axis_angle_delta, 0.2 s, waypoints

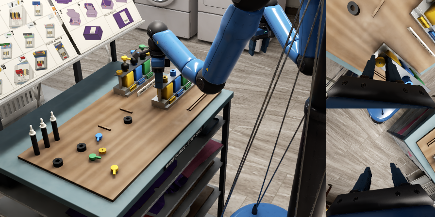R 300 -337 165, 14 -8 -99, 48 88 -1, 53. L 517 81 126, 0 0 -100, 58 -82 0, 30. Base. Camera -419 1220 941, 53 -66 -54, -79 -61 -3

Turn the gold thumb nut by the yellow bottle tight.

left position: 0.0 0.0 0.0; rotation: 0.00 0.00 1.00 28.3
base: 0.0 0.0 0.0
